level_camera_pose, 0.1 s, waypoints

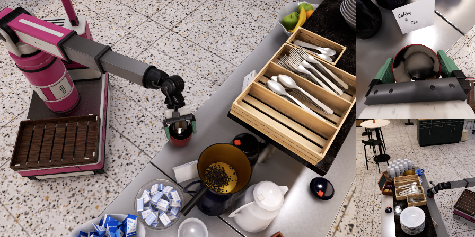R 8 891 492, 17 72 -67, -97 1 -24, 91. Camera 950, 0 85 53, 100 0 0
R502723373517572433403501476091

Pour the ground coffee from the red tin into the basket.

R502723373517572433403501476081
